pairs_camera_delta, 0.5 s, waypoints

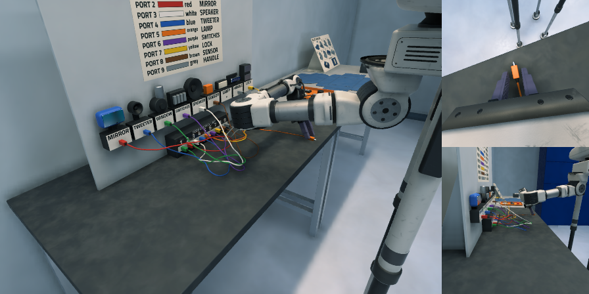R 372 -52 1081, 37 92 11, -72 35 -60, 27. Base. Camera 497, -4 -88 -47

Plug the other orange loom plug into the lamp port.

position x=+0 y=+3 z=+2 rotation rx=+0.1 ry=+0.0 rz=+0.0 grip=-27 | base forward=+0 left=+0 turn_left=+0.0
